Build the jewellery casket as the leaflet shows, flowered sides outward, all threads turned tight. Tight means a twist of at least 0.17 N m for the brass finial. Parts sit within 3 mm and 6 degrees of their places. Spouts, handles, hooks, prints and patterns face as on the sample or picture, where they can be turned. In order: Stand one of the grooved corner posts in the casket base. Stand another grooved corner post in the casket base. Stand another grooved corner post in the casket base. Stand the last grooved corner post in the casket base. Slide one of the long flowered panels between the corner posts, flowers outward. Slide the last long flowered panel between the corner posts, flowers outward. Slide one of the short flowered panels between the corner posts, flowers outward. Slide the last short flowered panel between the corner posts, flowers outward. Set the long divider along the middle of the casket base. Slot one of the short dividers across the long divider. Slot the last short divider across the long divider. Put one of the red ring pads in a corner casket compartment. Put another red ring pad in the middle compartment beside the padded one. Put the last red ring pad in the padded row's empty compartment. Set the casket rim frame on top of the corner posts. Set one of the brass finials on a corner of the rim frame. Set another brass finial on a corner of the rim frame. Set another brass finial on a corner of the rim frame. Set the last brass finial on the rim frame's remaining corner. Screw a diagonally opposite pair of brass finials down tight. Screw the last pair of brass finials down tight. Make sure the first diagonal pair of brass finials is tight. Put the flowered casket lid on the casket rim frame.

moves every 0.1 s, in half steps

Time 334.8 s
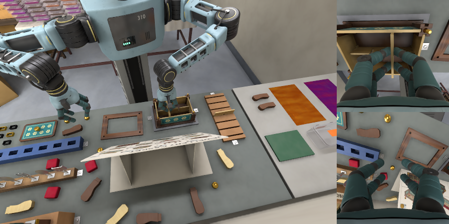C555 R413626334500600500588500548033t519475631i519525631m481525631r481475631e345581368 L500653362504600501402504483000t518506630i519492630m481492631r481507630e556577406

L500520504
L501514502
L501510502t500474484i500539468m500539467
L501508502
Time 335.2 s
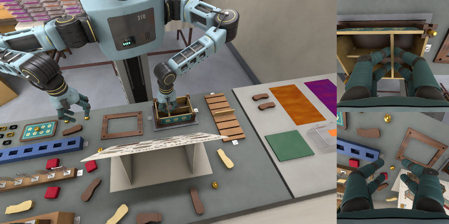C555 R413626334500600500588500548033t519475631i519525631m481525631r481475631e345581368 L500656362504600501402504482000t518506630i519492630m481492631r481507630e556579405

hold
hold
hold
L502508504
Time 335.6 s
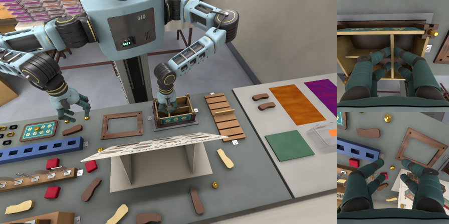C555 R413626334500600500588500548033t519475631i519525631m481525631r481475631e345581368 L500656362504600501402504483000t518506630i519492630m481492631r481507630e556579405

L501518502
L501522502
L501518502
L499510503
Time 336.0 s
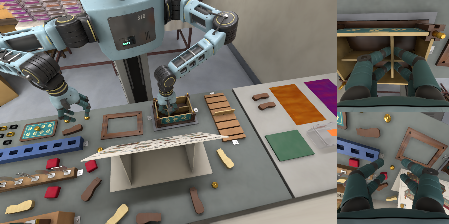C555 R413626334500600500588500548033t519475631i519525631m481525631r481475631e345581368 L500660362504600501402504483000t518506630i519492630m481492631r481507630e556580405

hold
hold
L501500502
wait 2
Lt500486494i500523487m500523487r500478487
L501502502t500500501i500500501m500499500r500499500
L502500504t500502500i500498500m500498500r500502500
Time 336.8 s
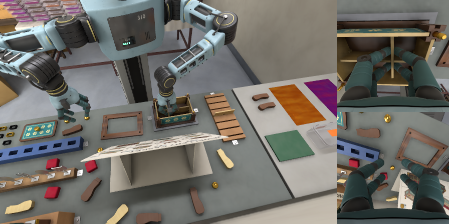C555 R413626334500600500588500548033t519475631i519525631m481525631r481475631e345581368 L500660362504600501402504482001t518507631i519490631m481491631r481508631e556581405

L502496504t500504500i500496500m500496500r500504500e496492497
L502476504t500507499i500494499m500494499r500507499
L501454502499500503500t500508500i500493500m500494500r500508500
L501440502498500505500t500505500i500497500m500496500r500505500
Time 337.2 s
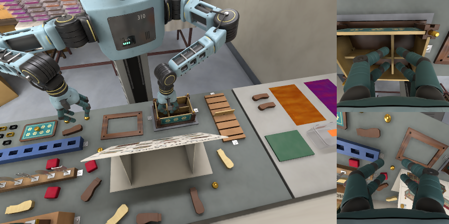C555 R413627334500600500588500548033t519475631i519525631m481525631r481475631e345580368 L500655362503600501402503482015t518515631i519484631m481485631r481515630e556578405

L502440504497500508500
L502458504
hold
hold
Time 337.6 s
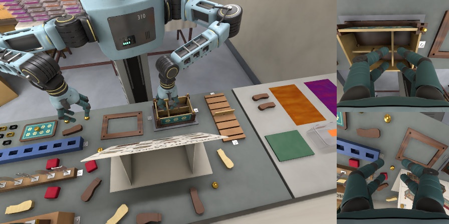C555 R413626334500600500588500548033t519475631i519525631m481525631r481475631e345580368 L500649362500600500402500482015t518516631i519484631m481484631r481516630e558575408

hold
hold
hold
L517484503498488501500
L537468502498476501500
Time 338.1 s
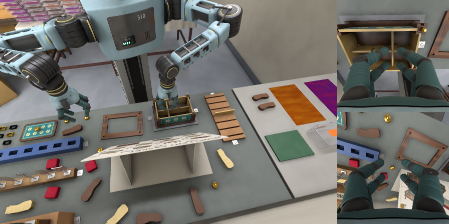C555 R413626334500600500588500548033t519475631i519525631m481525631r481475631e345580368 L500648362500600500402500481015t518516631i519484631m481484631r481516630e559575408

L565454501500458500500
L588452501501444502500
L614464501500428500500
L631480499500416500500
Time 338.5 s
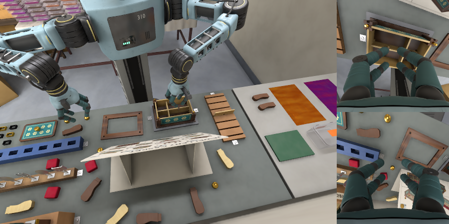C555 R413626334500600500588500548033t519475631i519525631m481525631r481475631e345580368 L514641361499600499412499453015t518516631i519484631m481484631r481516630e566572417

L641494500502410499500
L646504500502408499500
L646512500502406499500e528506555
L646522500501406497500e522510547
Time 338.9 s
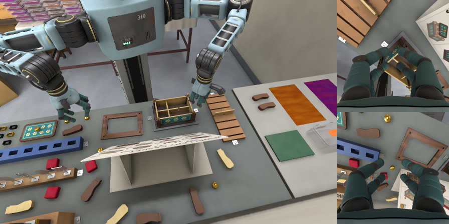C555 R413626334500600500588500548033t519475631i519525631m481525631r481475631e345580368 L538641361499600500449499414015t518516631i519484631m481484631r481516630e573573429

L641534500501410497500e515512535
L634542500501414497500
L618544499499424498500
L598544500499436498500
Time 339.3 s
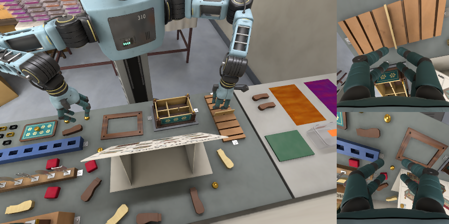C555 R413626334500600500588500548033t519475631i519525631m481525631r481475631e345581368 L561647361499600500498500400015t518516631i519484631m481484631r481516630e575576434

L568542502499456498500
L541538502499474498500
L519526502499488498500
L507514501
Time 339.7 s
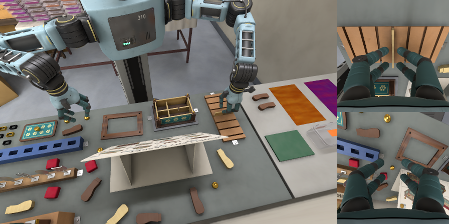C555 R413626334500600500588500548033t519475631i519525631m481525631r481475631e345581368 L570654361499600500519500402015t518516631i519484631m481484631r481516630e575579435

hold
hold
hold
L499512503
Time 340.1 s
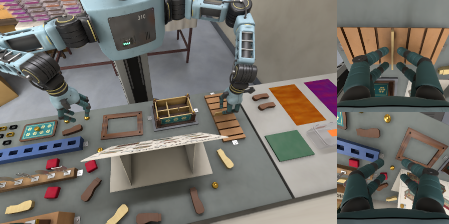C555 R413626334500600500588500548033t519475631i519525631m481525631r481475631e345581368 L571654361500600500520500402015t518516631i519484631m481484631r481516630e575579435

L499524503
L500532504
L499532503t500496500i500505500m500505500r500496500
L499524503
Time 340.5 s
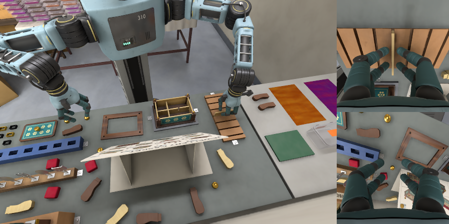C555 R413626334500600500588500548033t519475631i519525631m481525631r481475631e345581368 L571660361500600500519500402012t518514631i519486631m481486631r481514631e575581434

L499514503t500496500
Lt500496500i500505500m500505500r500496500
Lt500496500i500505500m500505500
Lt500496500m500505500r500496500
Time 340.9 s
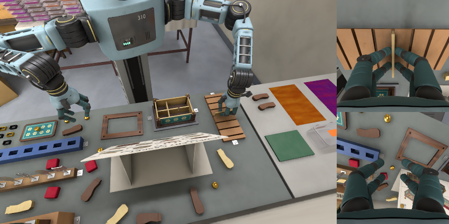C555 R413626334500600500588500548033t519475631i519525631m481525631r481475631e345581368 L571661361500600500519500402002t518510631i519491631m481491631r481510631e575581434

Lt501500500i500499500m500505500r500496501
L501494502t500495497i500509496m500508496r500493497
L501488502t500484491i500525485m500524485r500477486
L501468502t500475484i500537472m500536472r500465473
L499454503t500473483i500538469m500538469r500463470
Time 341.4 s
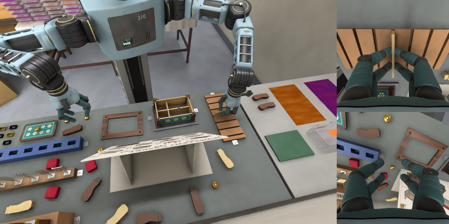C555 R413626334500600500588500548033t519475631i519525631m481525631r481475631e345581368 L571659361500600500519500402000t519508630i519493630m481493630r481508630e575581434

L499460503
L499478503t500475484r500464471
hold
hold
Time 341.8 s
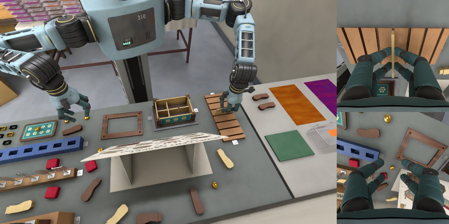C555 R413626334500600500588500548033t519475631i519525631m481525631r481475631e345581368 L571654361500600500519500402000t519507629i519493630m481494630r481508630e575579435

hold
L483484502500488500500
L466470504500474500500
L443450506500456500500
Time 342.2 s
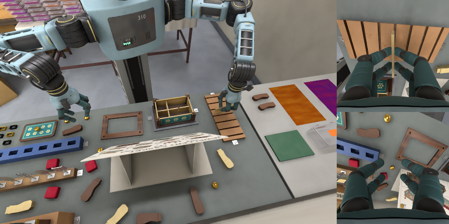C555 R413626334500600500588500548033t519475631i519525631m481525631r481475631e345581368 L568651361500600500528500404000t519507629i519493630m481494630r481508630e575578435

L426436508500442500500e496466497
L408426508500428500500
L394426508501418502500
L386438510501412502500
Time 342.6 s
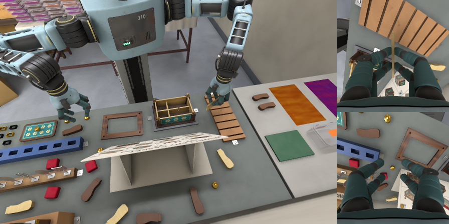C555 R413626334500600500588500548033t519475631i519525631m481525631r481475631e345581368 L552639362500600499565499424000t519507629i519493630m481494630r481508630e575572435

L384454509501410502500
L382476510499408503500
L383494512500408504500e478482457
L385508511500410504500e473484451
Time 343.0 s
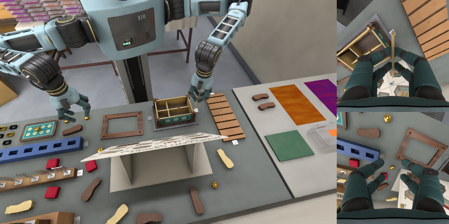C555 R413626334500600500588500548033t519475631i519525631m481525631r481475631e345581368 L532635363500600499595500469000t519507629i519493630m481494630r481508630e572568429

L388520509500412504500
L402526509502422504500
L420530509501436502500
L445534507501458502500
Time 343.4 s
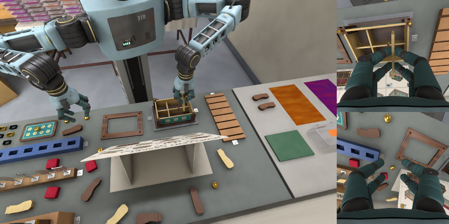C555 R413626334500600500588500548033t519475631i519525631m481525631r481475631e345581368 L516640364500600499599500512000t519507629i519493630m481494630r481508630e567567420

L471536505499478503500
L488528504
hold
hold
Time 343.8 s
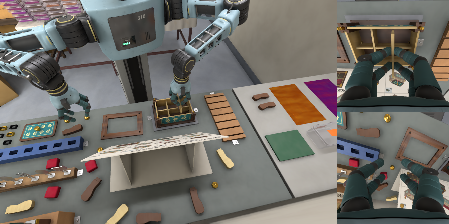C555 R413626334500600500588500548033t519475631i519525631m481525631r481475631e345581368 L513644364499600499598501518000t519507629i519493630m481494630r481508630e566569418

hold
hold
L501506502
L501514502
L501522502
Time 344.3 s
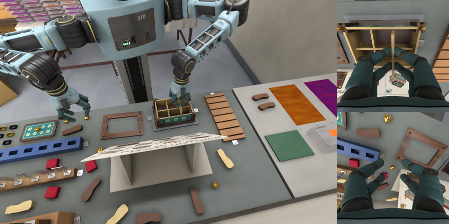C555 R413626334500600500588500548033t519475631i519525631m481525631r481475631e345581368 L513646364499600499598502518000t519507629i519493630m481494630r481508630e566569418

L501526502
L501524502t500476485i500538470m500538468r500463470
L501522502
L499526503
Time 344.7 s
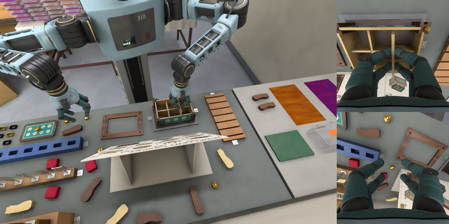C555 R413626334500600500588500548033t519475631i519525631m481525631r481475631e345581368 L513650364499600499598502518000t519507629i519493630m481494630r481508630e565571417

L499530503
L500528504
L502520504
L502514504
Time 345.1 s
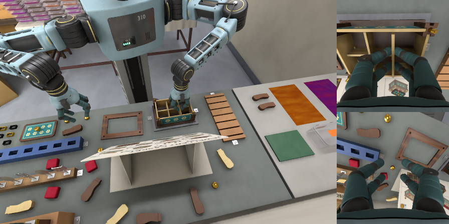C555 R413626334500600500588500548033t519475631i519525631m481525631r481475631e345581368 L513655364499600499598501518000t519507629i519493630m481494630r481508630e565574416

L501512502
hold
hold
hold
hold
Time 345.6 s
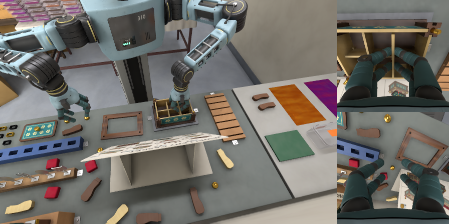C555 R413626334500600500588500548033t519475631i519525631m481525631r481475631e345581368 L513656364499600499598502518000t519507629i519493630m481494630r481508630e565574416

L502510504500498500500
L502518504
L499522503
L499518503
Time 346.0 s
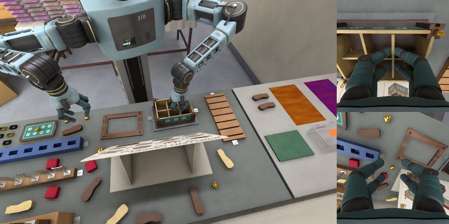C555 R413626334500600500588500548033t519475631i519525631m481525631r481475631e345581368 L513658364499600499598501519000t519507629i519493630m481494630r481508630e565576415

hold
L501504502
hold
L501500502
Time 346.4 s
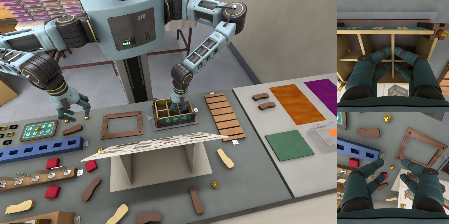C555 R413626334500600500588500548033t519475631i519525631m481525631r481475631e345581368 L513660364499600499598501519000t519507629i519493630m481494630r481508630e565576415

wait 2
Lt500487494i500521488m500522487r500479488
L501502502t500500499i500501500m500500501r500500501
L501500502t500502500i500498500m500498500r500502500
L501496502t500504500i500496500m500496500r500504500
L502476504t500504500i500496499m500496499r500504499
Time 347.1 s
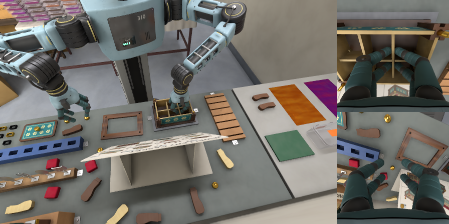C555 R413626334500600500588500548033t519475631i519525631m481525631r481475631e345581368 L513659364499600499598501519005t519511630i519490631m481490631r481511631e565576415

L502454504e501470506
L500440504i500496500m500495500r500502500e503464510
L499440503501500497500t500502501r500502501e497466504
L499458503t500502501i500497501r500502501e499482503
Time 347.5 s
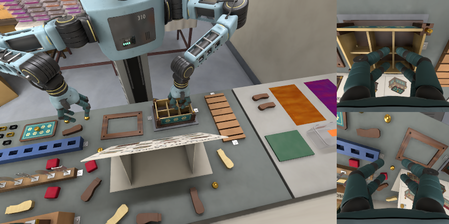C555 R413626334500600500588500548033t519475631i519525631m481525631r481475631e345581368 L513650364499600499598501519012t519514630i519486630m481486631r481514631e565571416

L501478502502500499500t500502501
Lm500499500
Lr500501500
Li500499500
hold
